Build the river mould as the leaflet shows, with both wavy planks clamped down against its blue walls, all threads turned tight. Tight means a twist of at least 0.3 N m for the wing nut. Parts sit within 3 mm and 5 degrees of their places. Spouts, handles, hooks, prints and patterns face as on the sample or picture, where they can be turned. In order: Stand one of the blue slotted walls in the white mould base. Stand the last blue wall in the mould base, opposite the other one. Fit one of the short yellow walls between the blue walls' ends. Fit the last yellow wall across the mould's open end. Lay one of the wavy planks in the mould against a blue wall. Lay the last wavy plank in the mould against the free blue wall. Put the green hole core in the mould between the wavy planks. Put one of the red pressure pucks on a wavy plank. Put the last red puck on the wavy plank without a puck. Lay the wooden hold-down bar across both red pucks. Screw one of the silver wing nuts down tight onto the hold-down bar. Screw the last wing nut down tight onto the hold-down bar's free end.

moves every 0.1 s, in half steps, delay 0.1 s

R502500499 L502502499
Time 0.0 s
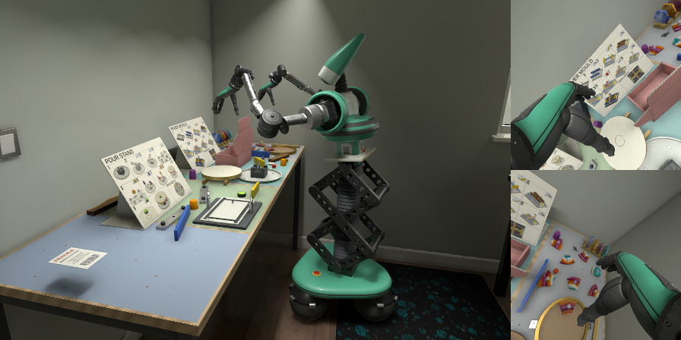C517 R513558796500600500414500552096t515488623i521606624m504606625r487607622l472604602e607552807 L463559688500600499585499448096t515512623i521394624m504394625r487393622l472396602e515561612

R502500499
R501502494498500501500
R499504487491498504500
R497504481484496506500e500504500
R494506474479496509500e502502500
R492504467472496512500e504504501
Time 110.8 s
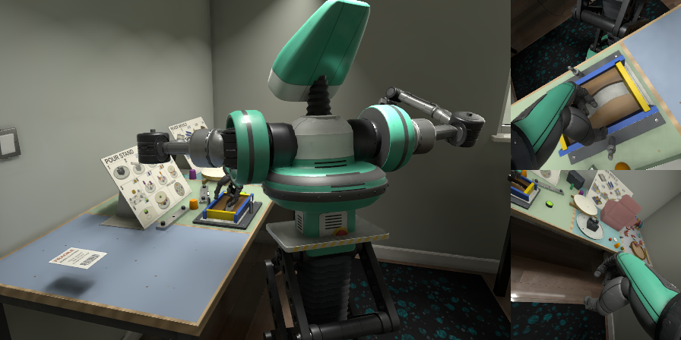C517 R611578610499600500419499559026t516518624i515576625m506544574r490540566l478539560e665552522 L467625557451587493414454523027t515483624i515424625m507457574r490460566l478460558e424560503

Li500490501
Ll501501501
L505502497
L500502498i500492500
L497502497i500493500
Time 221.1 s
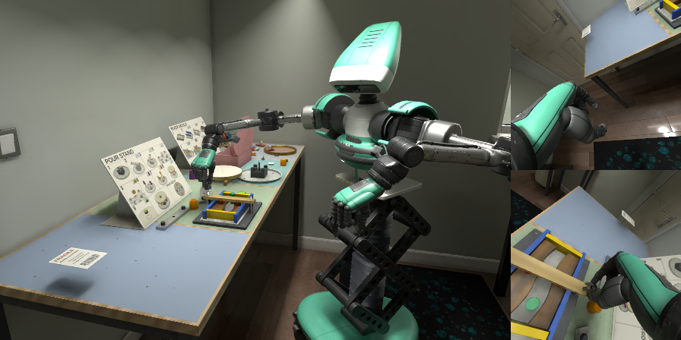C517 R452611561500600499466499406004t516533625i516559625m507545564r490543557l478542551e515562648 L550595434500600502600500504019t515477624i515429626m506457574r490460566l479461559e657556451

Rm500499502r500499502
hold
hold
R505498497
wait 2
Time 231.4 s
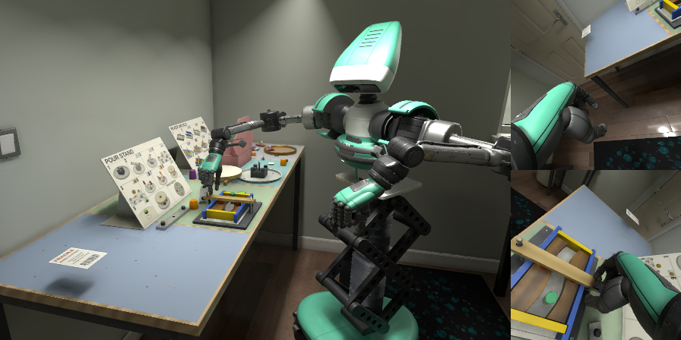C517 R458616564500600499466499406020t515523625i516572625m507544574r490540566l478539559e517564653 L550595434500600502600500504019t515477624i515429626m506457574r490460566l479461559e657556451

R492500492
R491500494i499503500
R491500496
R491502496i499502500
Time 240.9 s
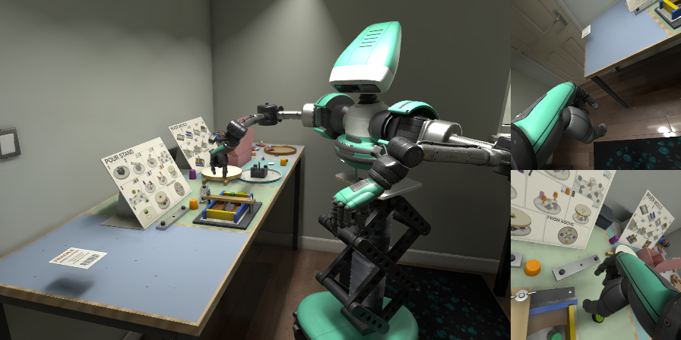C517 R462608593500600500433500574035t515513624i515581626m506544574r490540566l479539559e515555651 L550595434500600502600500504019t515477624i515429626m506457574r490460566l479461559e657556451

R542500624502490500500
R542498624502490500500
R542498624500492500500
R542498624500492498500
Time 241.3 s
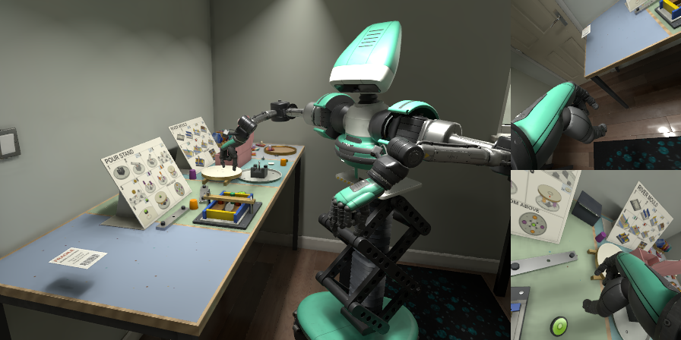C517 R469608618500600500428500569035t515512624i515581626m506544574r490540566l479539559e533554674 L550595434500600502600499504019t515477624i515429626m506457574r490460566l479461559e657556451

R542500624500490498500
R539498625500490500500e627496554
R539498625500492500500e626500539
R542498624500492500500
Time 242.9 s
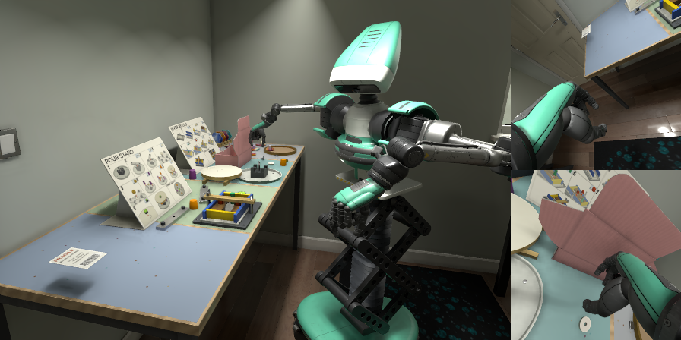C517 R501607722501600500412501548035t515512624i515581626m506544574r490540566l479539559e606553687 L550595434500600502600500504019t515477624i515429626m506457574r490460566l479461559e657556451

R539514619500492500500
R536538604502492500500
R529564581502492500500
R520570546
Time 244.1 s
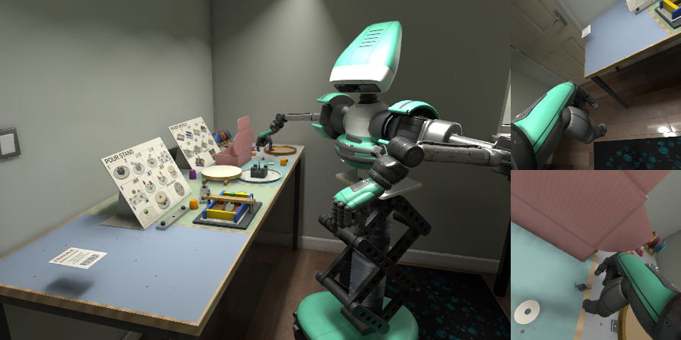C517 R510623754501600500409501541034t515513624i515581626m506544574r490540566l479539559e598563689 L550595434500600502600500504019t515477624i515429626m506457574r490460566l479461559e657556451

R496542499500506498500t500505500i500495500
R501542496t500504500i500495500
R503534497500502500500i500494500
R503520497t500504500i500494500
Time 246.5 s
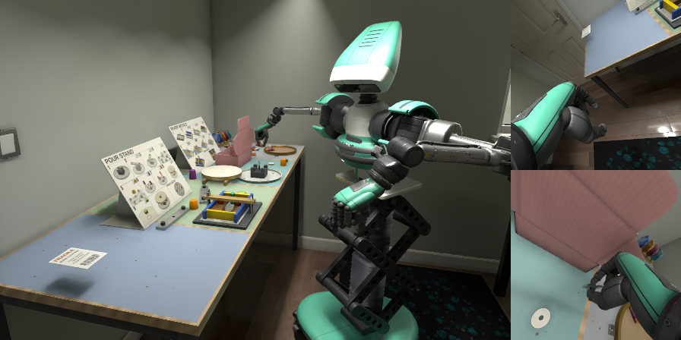C517 R506611743502600500407502536004t515532624i517558626m506544567r490540559l479540553e601557689 L550595434500600502600500504019t515477624i515429626m506457574r490460566l479461559e657556451

R469494373498468500500m500500497r499501499e498510500
R470500371498468500500
R473502368498468500500
R475502368498470501500t502512497m500501499r500501499l500501499
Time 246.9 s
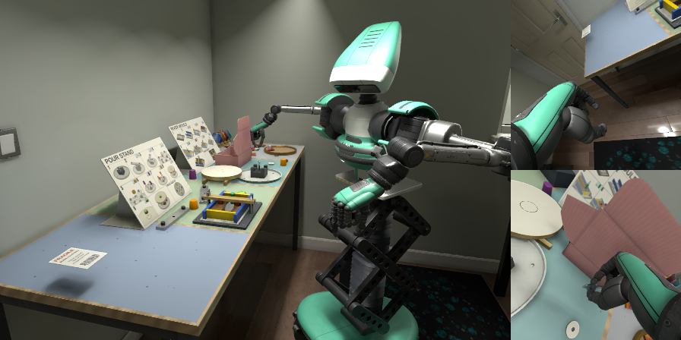C517 R499608718502600501401502515004t515532624i517557626m506544563r490541557l478541551e604557688 L550595434500600502600499504019t515477624i515429626m506457574r490460566l479461559e657556451

R477500369498470501500
R479502369498468500500e471504509
R481502368498468500500e467504510
R483500368498468501500e460502511
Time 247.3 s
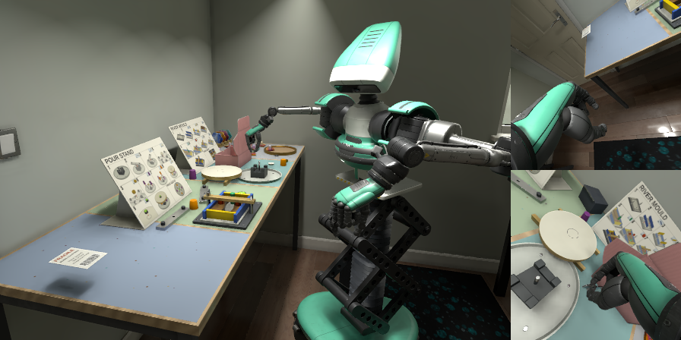C517 R494608691502600501400502493004t515532624i517557626m506545563r490542556l478542551e603556688 L550595434500600502600500504019t515477624i515429626m506457574r490460566l479461559e657556451

R487502369498468500500e454500511
R487500369498470500500e448502512
R489500368498470500500
R491498368498470501500
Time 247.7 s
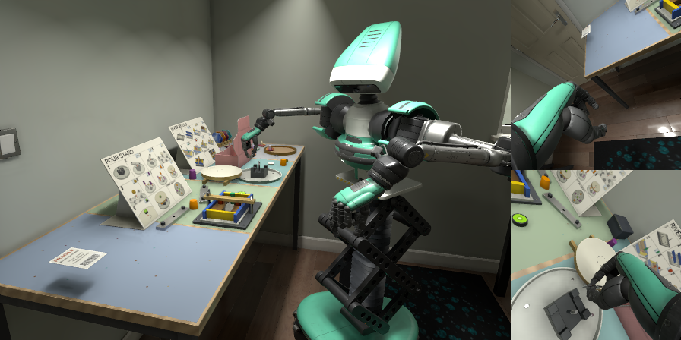C517 R490609664502600500404502470004t515532624i517557626m506545562r490542556l478542551e596556690 L550596434500600502600499504019t515477624i515429626m506457574r490460566l479461559e657557451

R496500367498468501500
R498500368498468500500e417502504
R499500368498470500500
R499500368498470501500
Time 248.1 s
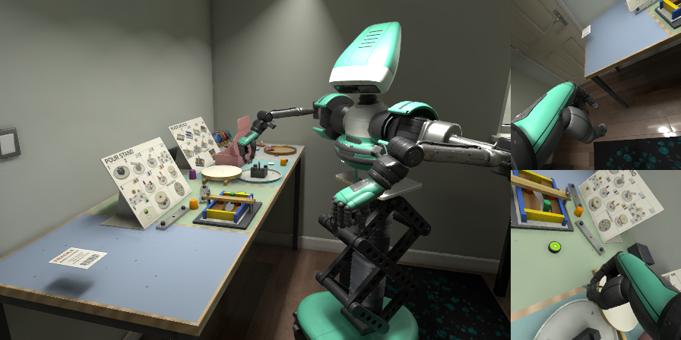C517 R488608637502600500414502450004t515532624i517557626m506545562r490542556l478542551e582555692 L550595434500600502600500504019t515477624i515429626m506457574r490460566l479461559e657557451

R502500367500470502500
R504500367500470500500
R508500368498470500500
R510500369498468501500
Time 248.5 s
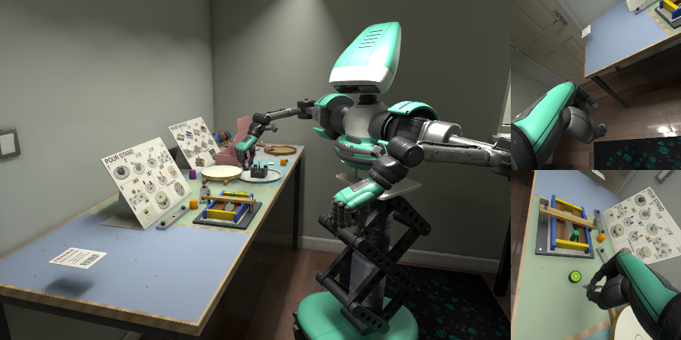C517 R488608610502600500426502432004t515532624i517557626m506545562r490542556l478542551e562554689 L550595434500600502600499504019t515477624i515429626m506457574r490460566l479461559e657557451

R512500369498468501500
R514500368498470500500e395492439
R516500368498470500500
R516500368500470502500t503512496r500501500
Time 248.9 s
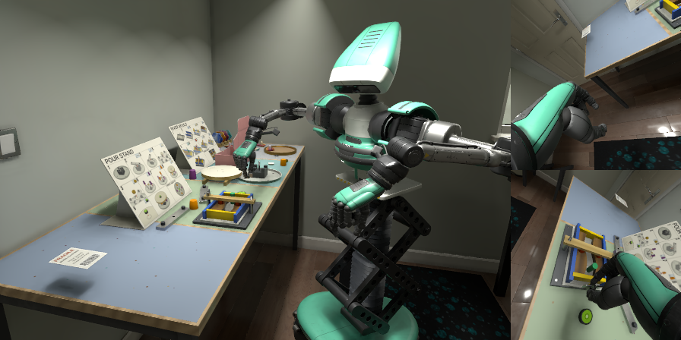C517 R490608583503600500443501418004t515532624i517557626m506545562r490542556l478542551e539554679 L550595434500600502600499504019t515477624i515429626m506457574r490460566l479461559e657557451

R519506373500470502500
R517506381498472501500
R514512411498480501500
R510518443498488501500
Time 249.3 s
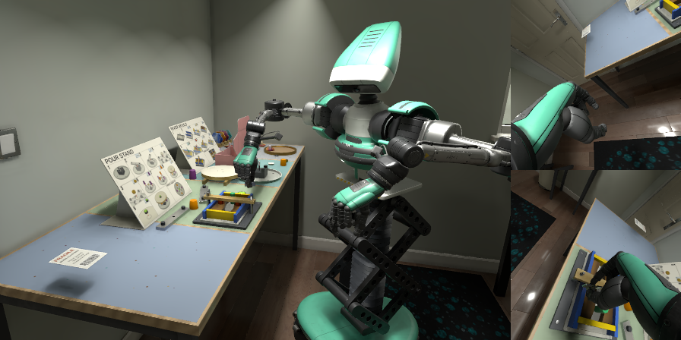C517 R493609557502600500462501407004t517532624i517557626m506545562r490543556l478542551e521553661 L550595434501600502600499504019t515477624i515429626m506457574r490460566l479461559e657556451

R506514475
hold
R502500499
hold
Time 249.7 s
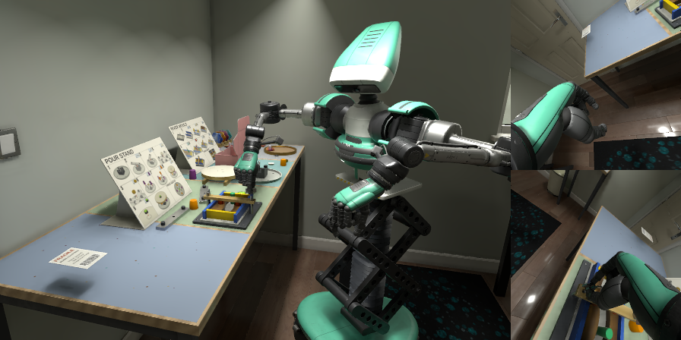C517 R494611549502600500467500406004t517532624i517557626m506545562r490543556l478542551e517554654 L550595434500600502600499504019t515477624i515429626m506457574r490460566l479461559e657556451

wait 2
R504502499
Rt500512497
R502502499
R502502499
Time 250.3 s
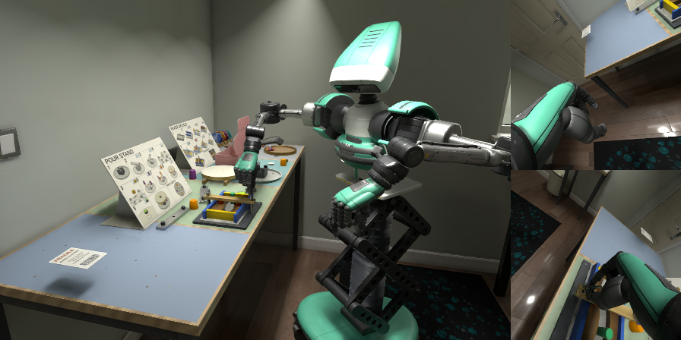C517 R494611549502600499467500406004t516532624i517557626m506545562r490543556l478542551e517554655 L550595434500600502600500504019t515477624i515429626m506457574r490460566l479461559e657556451

hold
hold
R504502501498500501500
R507506506490500506500
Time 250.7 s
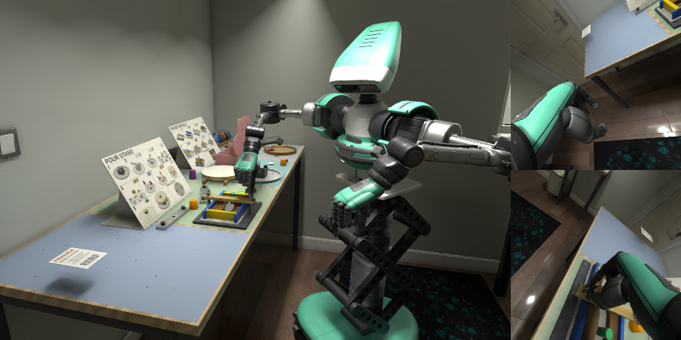C517 R493611549502600499467500406004t516532624i517557626m506545562r490543556l478542551e517554655 L550595434500600502600500504019t515477624i515429626m506457574r490460566l479461559e657556451

R508510508486500507500
R507508506490500506500
R504508501e507496512
R504510499e504496507
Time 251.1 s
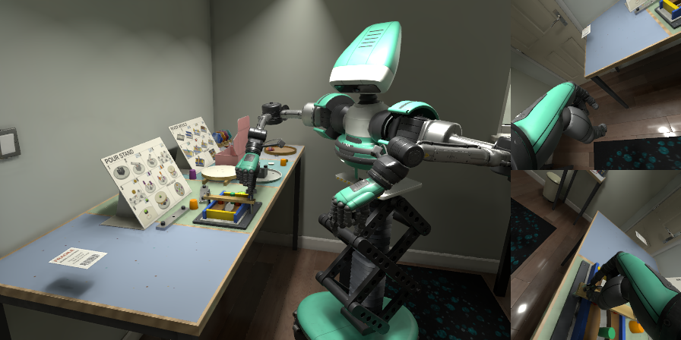C517 R494613551498600492467492406004t516532624i517557626m506545562r490543556l478542551e520555659 L550595435500600502600500504019t515477624i515429626m506457574r490460566l479461559e657556451

R502512499
R504514499
R505514497
R505512497
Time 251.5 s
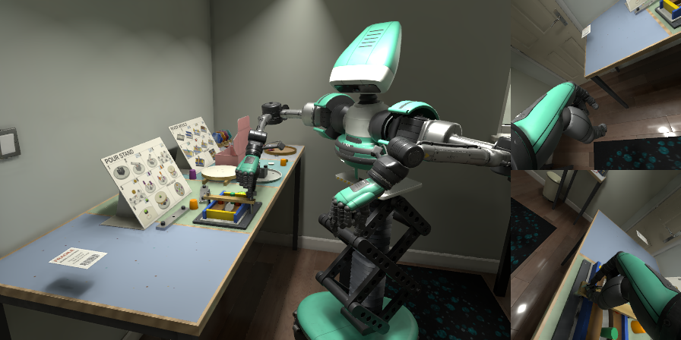C517 R494615551498600492467492406004t516532624i517557626m506545562r490543556l478542551e520555659 L550595434500600502600500504019t515477624i515429626m506457574r490460566l479461559e657556451

R504512499
R504512499
R504510499
Rt503511497
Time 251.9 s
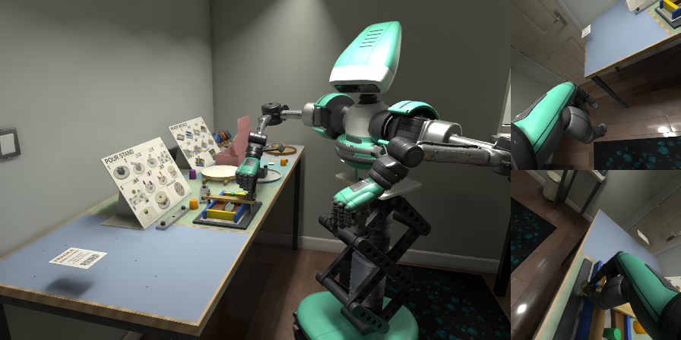C517 R494617550498600492467492406004t515532624i517558626m506545562r490543556l478542551e520556658 L550595434500600502600500504019t515477624i515429626m506457574r490460566l479461559e657556451

R504500499
hold
hold
R504502499
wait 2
R504500499502500499500t501506498i500492497
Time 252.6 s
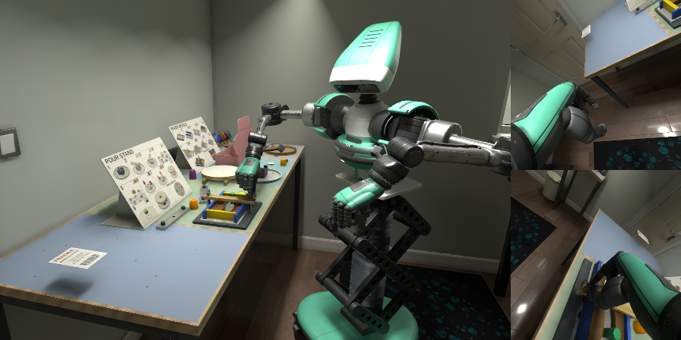C517 R494617550498600492467492406004t516532624i517558626m506545562r490543556l478542551e520556658 L550595434500600502600500504019t515477624i515429626m506457574r490460566l479461559e657556451

R504498499504500499500t500501500i500499500
R502498500506500499500t500499500i500501500
R499496504507500498500t501498500i501501500
R495496511507500498500t500498500i500501500
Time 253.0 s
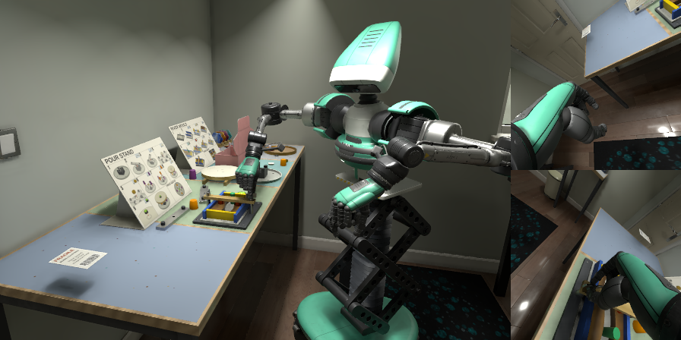C517 R494616551499600495467495406006t515531624i516560627m506545562r490543556l478542551e519556658 L550595434500600502600499504019t515477624i515429626m506457574r490460566l479461559e657556451

R491496518506500499500t500497500i500501499
R490498531t499492500i499507498m500500502r500499502l500499501
R494500540t499490500i499510497m500499507r500500504l501498505
R508500541502500500500t500493500i499508497m500500507r500499504l500498504
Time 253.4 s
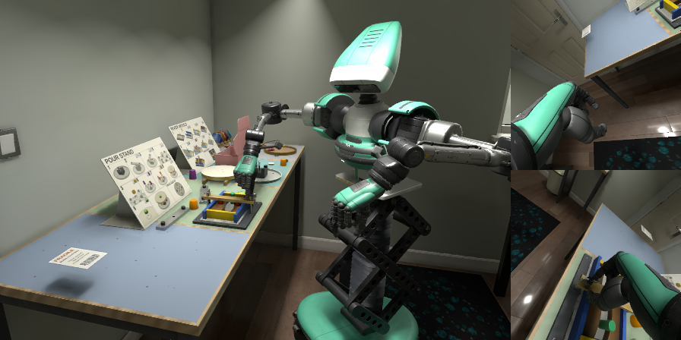C517 R492616554500600499468499405013t516528624i516568627m506545563r490543556l478542551e520555659 L550596434500600502600500504019t515477624i515429626m506457574r490460566l479461559e657556451

R524500535t500498500m500500506r500498506l501498504
R539500518i499497498m500499505r500498505l500499504
R548500499i500492499m500499504r500500503l501499504
R545502478i502490500m500499503r500500502l500500503
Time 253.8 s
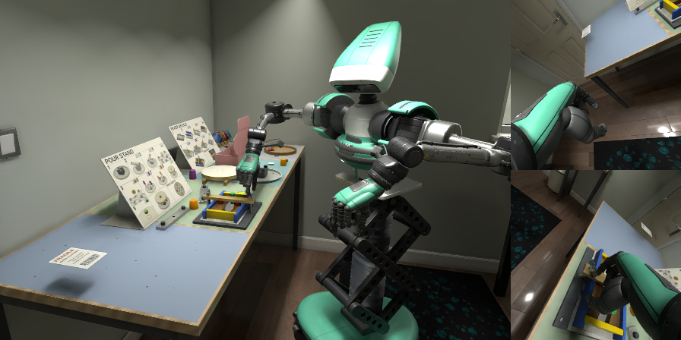C517 R495616561499600500467499405026t515521624i513581624m506544571r490541563l478539556e524555665 L550595434500600502600499504019t515477624i515429626m506457574r490460566l479461559e657556451

R543502459i502491500r500500502
R521502449i501495501
R496504450e475494467
R474504465i500502502e482496473
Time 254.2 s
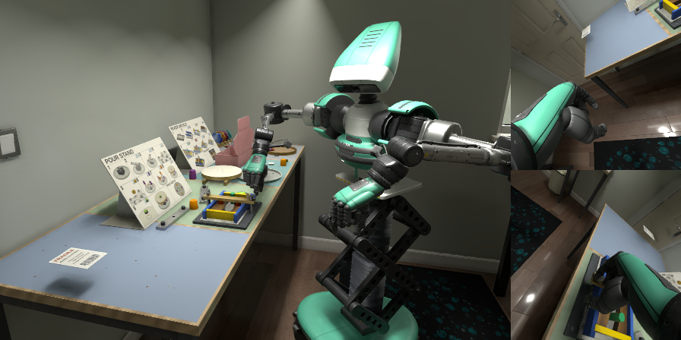C517 R501615556500600500467499406018t515522624i515567623m506543574r490541566l478539559e521555661 L550595435500600502600500504019t515477624i515429626m506457574r490460566l479461559e657556451

R461502482i500505502e491500485
R460502505e503502505
R466502522i499506501
R478502538i499507501
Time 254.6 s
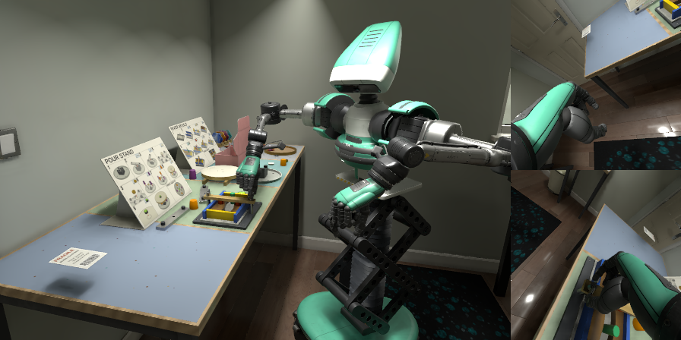C517 R494616551500600500468500405018t515522624i516567625m506543574r490541566l478539559e518555656 L550595434500600502600500504019t515477624i515429626m506457574r490460566l479461559e657556451

R495502544i498505500
R517502539
R534502531
R544502513i500495499
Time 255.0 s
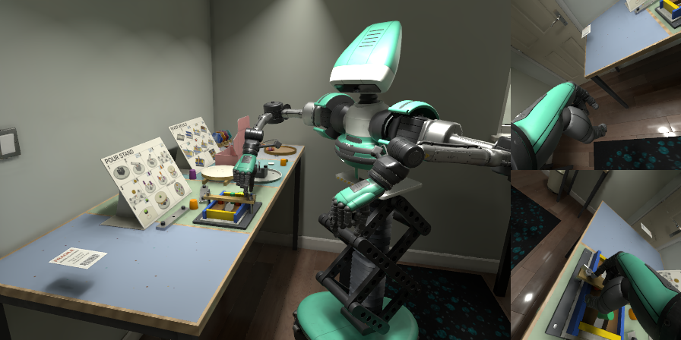C517 R492616559500600499468499405023t515522624i515578626m506543574r490541566l478539559e522555663 L550596434500600502600499504019t515477624i515429626m506457574r490460566l479461559e657556451

R549502493i501492499
R544502472i502491499
R536502455500498498500i501494500
R512502450
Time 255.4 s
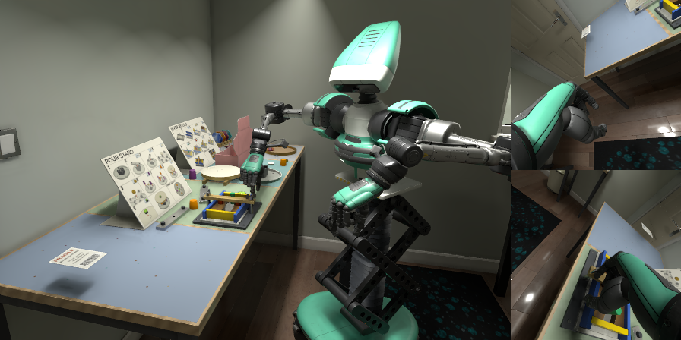C517 R499616560499600499467499406020t515522624i514571625m506543574r490541566l478539559e524555664 L550595435501600502600499504019t515477624i515429626m506457574r490460566l479461559e657556451

R489504454e476496465
R468504470i500504501
R459502490i500505501
R460500511i500506501
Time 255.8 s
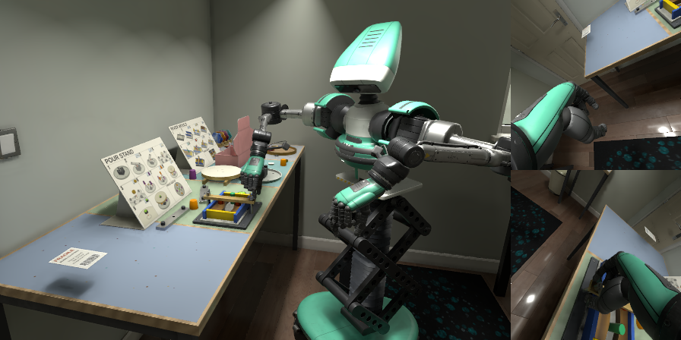C517 R498616551500600500467500405018t515522624i515566625m506543574r490541566l478539559e518555657 L550596434500600502600499504019t515477624i515429626m506457574r490460566l479461559e657556451

R469500527i499506501
R484500539i499506501
R502502544i499503500
R523502539i499500499
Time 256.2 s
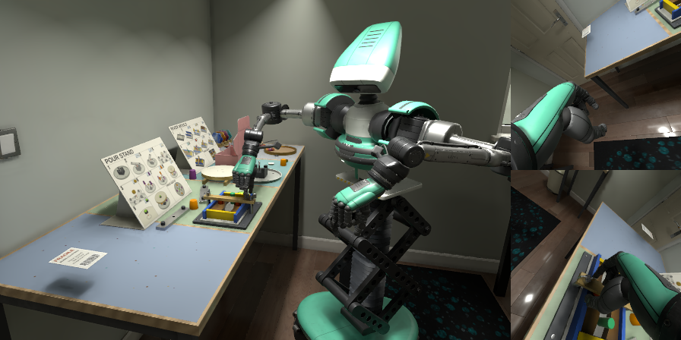C517 R491616556500600500468500405021t515522624i516574626m506543574r490541566l478539559e520555659 L550595434500600502600500504019t515477624i515429626m506457574r490460566l479461559e657556451

R538502528
R548504508i499494499
R548502487i501492499
R544502465i502491499
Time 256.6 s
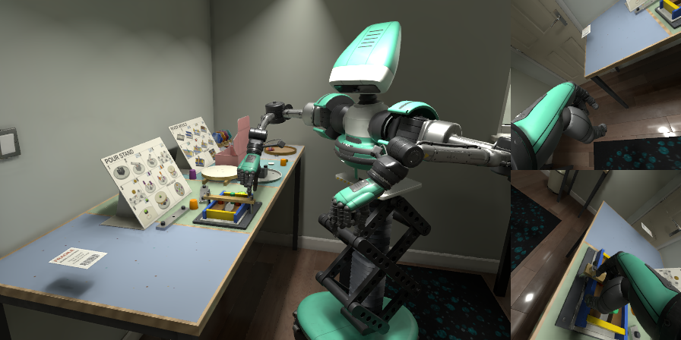C517 R496616561499600499467499406024t515522624i513578625m506543574r490541566l478539559e524555665 L550595434500600502600499504019t515477624i515429626m506457574r490460566l479461559e657556451

R530504454i501494500
R506504452e476498465
R483504459i500502501e479496468
R467502475i500504501e487496478
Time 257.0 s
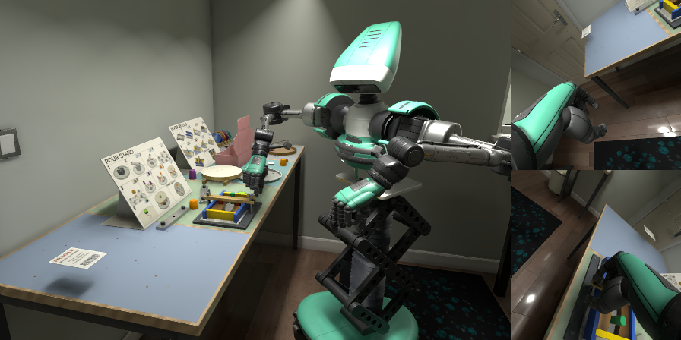C517 R501616554500600500467500406017t515522624i515566624m506543574r490541566l478539559e520555660 L550595434500600502600500504019t515477624i515429626m506457574r490460566l479461559e657556451

R460502494i500506501
R463502516i500506501
R472502530i499507501
R488502540i498506501
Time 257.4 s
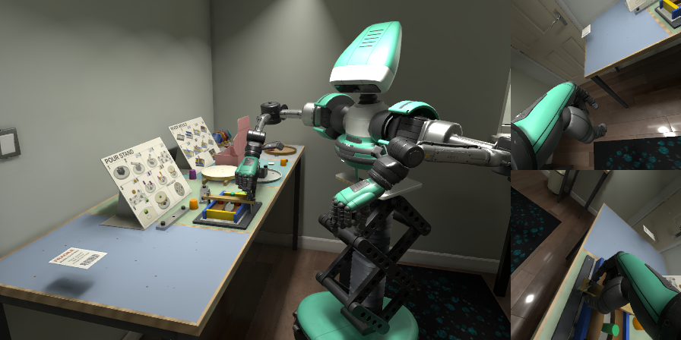C517 R493616552500600500468500405018t515522624i516568625m506543574r490541566l478539559e518555657 L550595434500600502600500504019t515477624i515429626m506457574r490460566l479461559e657556451

R507502545i498503500
R528502536
R542502523i499497499
R547502501i500493499
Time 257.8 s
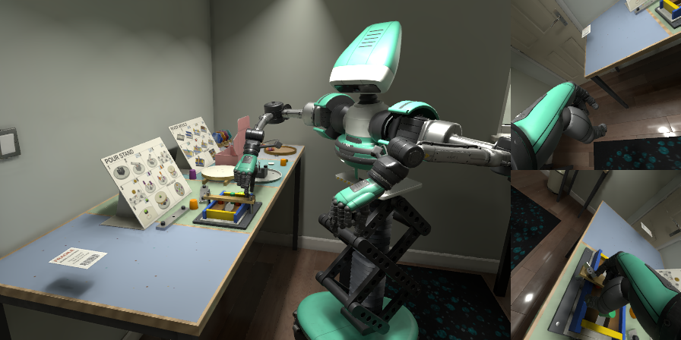C517 R493616560500600499467499405024t515522624i514578626m506543574r490541566l478539559e523555664 L550595434500600502600500504019t515477624i515429626m506457574r490460566l479461559e657556451

R548502481i502492499
R543504461i502492500
R522504452
R497502454
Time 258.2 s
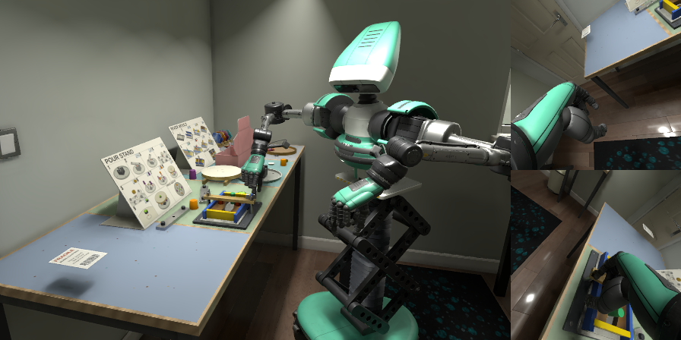C517 R500616558500600499467499406019t515522624i515569625m506543574r490541566l478539559e523556663 L550595435500600502600499504019t515477624i515429626m506457574r490460566l479461559e657556451

R478502466e482496473
R465502485i500505500
R465502502i499506501
R478502507i499506501
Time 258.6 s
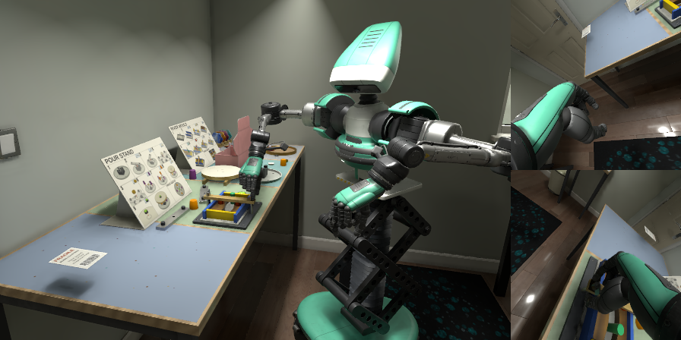C517 R497617552500600500468500405018t515522624i516567625m506543574r490541566l478539559e518555657 L550596434500600502600499504019t515477624i515429626m506457574r490460566l479461559e657556451

Ri498506501
Ri498505500
Ri498505500
hold
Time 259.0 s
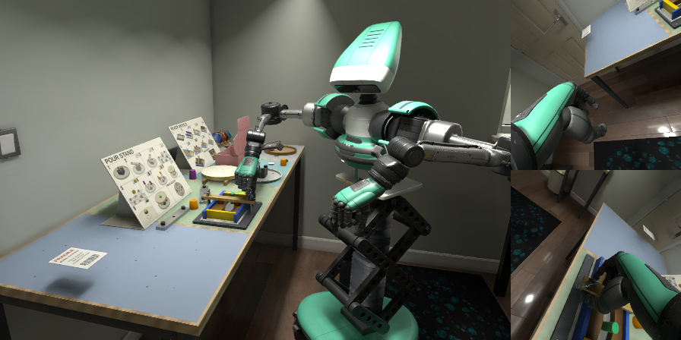C517 R494617552500600500468500405020t515522624i515571626m506543574r490541566l478539559e519555657 L550595434500600502600500504019t515477624i515429626m506457574r490460566l479461559e657556451

R500500502
R497500505i499501500
R494502509
R493502511
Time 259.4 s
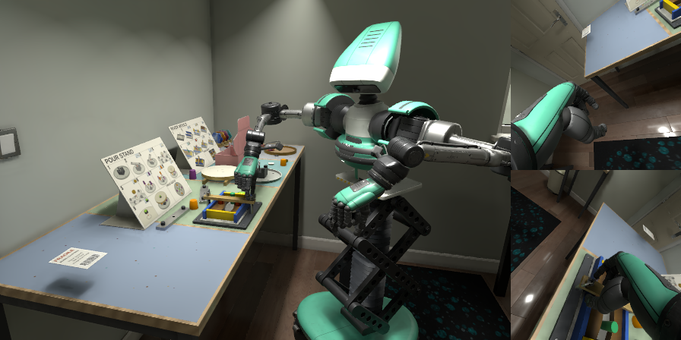C517 R493617553500600500468500405021t515522624i515573626m506543574r490541566l478539559e519555657 L550595434500600502600500504019t515477624i515429626m506457574r490460566l479461559e657556451

R495500511i499500500
R497500512i500499500
R501502513
R503502513i500497499
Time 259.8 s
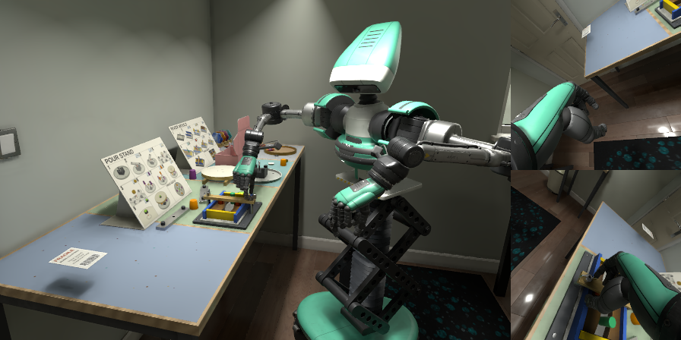C517 R492617555500600500468500405022t515522624i515574626m506543574r490541566l478539559e520555659 L550595434500600502600500504019t515477624i515429626m506457574r490460566l479461559e657556451

R505502514
R505502512i500495499
R507502512i500494499
R509502513i500492499
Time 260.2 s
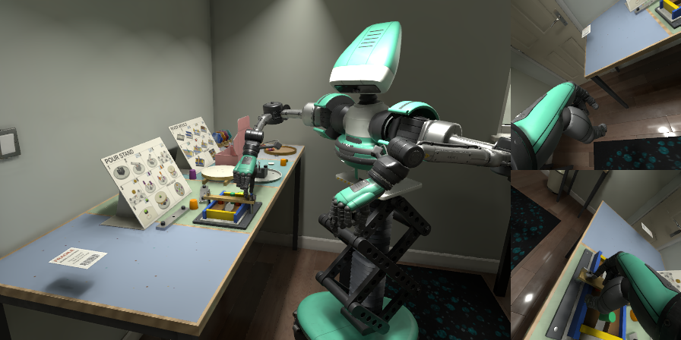C517 R492617557500600499468499405023t515522624i515576625m506543574r490541566l478539559e521555661 L550595434500600502600500504019t515477624i515429626m506457574r490460566l479461559e657556451

R512502511i500491499
R514502510
R516502510i501488499
R502500500500500500500i502486499
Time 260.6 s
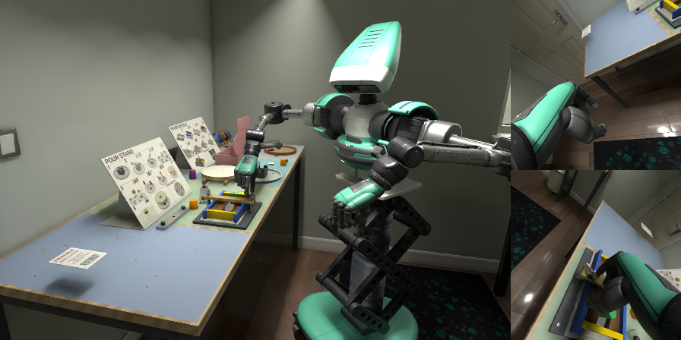C517 R493617559500600499467499405023t515522624i514578626m506543574r490541566l478539559e523555663 L550596434500600502600499504019t515477624i515429626m506457574r490460566l479461559e657556451

Ri503484498
R502502500i502484498
hold
Ri502485497
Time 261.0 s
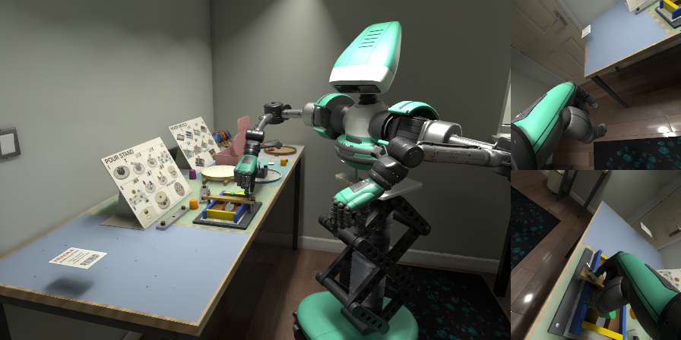C517 R492617559500600499467499405022t515522624i514574626m506543574r490541566l478539559e522555663 L550596434500600502600499504019t515477624i515429626m506457574r490460566l479461559e657556451

Ri502485497
R505500503t500501500i501490498
R502488500t500504500i500495499
R499474496502498499500i500497499
R499474494502490500500t500504500
R504488493500478500500t500504500i501499500
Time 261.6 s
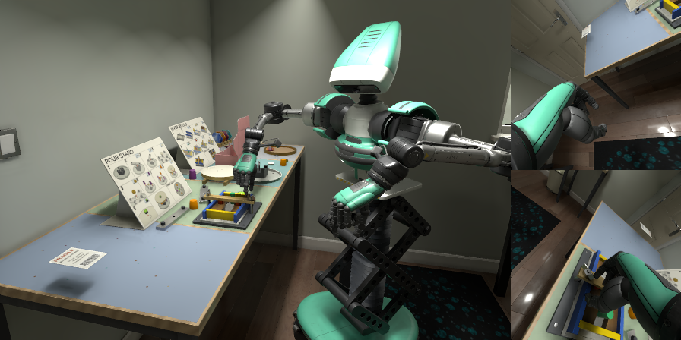C517 R492614559500600500468500405018t515525624i515573625m506543574r490541566l478539559e522555662 L550595434500600502600499504019t515477624i515429626m506457574r490460566l479461559e657556451

R506500491500462500500t500504500i500501500
R506502491500446500500t500502500i500498500
R504500491500436500500t500505499i500492499m500500498r500500498l501500499
R507500489500432500500t500501500i500497500m500500501r500499500l501500500
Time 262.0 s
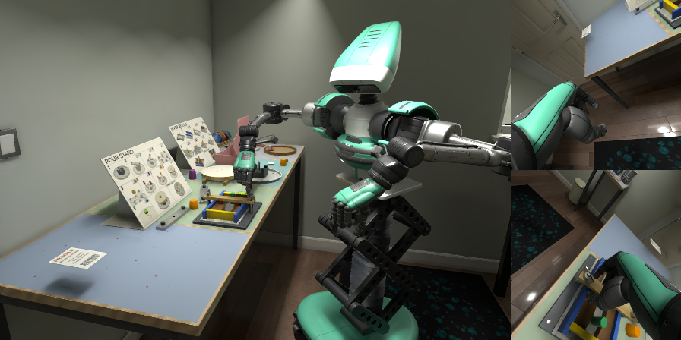C517 R492613558500600500492500400014t515529624i515572625m506543574r490541566l478539559e520555660 L550595434500600502600500504019t515477624i515429626m506457574r490460566l479461559e657556451

R507502489500430500500i500497500e477510459
R507502489500428500500i500498501r500500501l500500501
R507500489500428502500m500501500
R507502489500430500500i500499500
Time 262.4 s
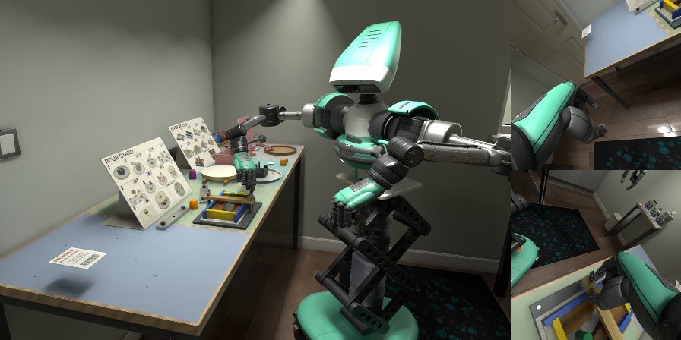C517 R493613556500600500541500409010t515530624i515567625m506543575r490540566l479539559e515557651 L550595434500600502600500504019t515477624i515429626m506457574r490460566l479461559e657556451

R507502489500430500500t500506499i500495499m500500499r500500499l500500499
R507500489500430500500t499500500i500498500m499500500r499500500l501500500e479504433
R507500489500430500500t500499500l501500500e482498432
R505500489500430502500m500500501r500500501l500500501
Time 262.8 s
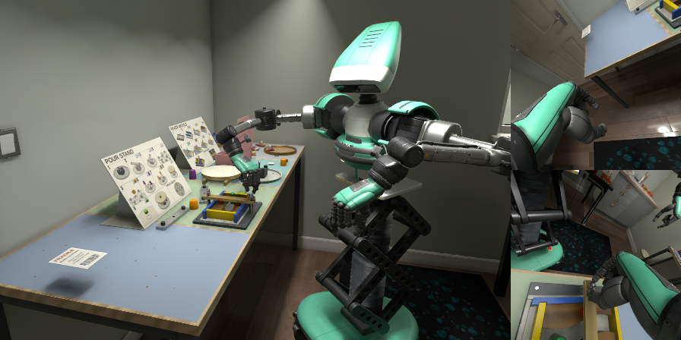C517 R493613554501600500580499440005t515533624i515563625m506543574r490540565l479539559e511559638 L550595434500600502600499504019t515477624i515429626m506457574r490460566l479461559e657556451

R507502489500432502500
R506502491502436500500
R506502493502450500500
R505502495500466500500
